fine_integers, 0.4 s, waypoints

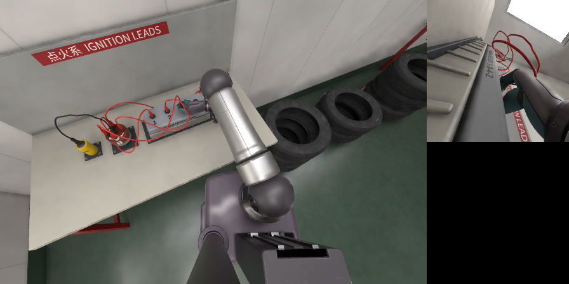R 574 314 124, 62 76 -20, -72 65 22, 7, tips 9 38 122, 23 57 124, 7 62 125, -10 42 56, -22 42 51. Base. Camera 2 153 838, 43 -1 -90, -2 -100 0
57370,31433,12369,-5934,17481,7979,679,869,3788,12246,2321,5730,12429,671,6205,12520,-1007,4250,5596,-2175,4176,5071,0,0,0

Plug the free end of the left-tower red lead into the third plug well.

57192,31203,10784,-5579,17841,8423,0,2420,8759,8563,1829,3106,11006,470,3271,10813,-1008,4351,5603,-2141,4175,5054,0,4,-3
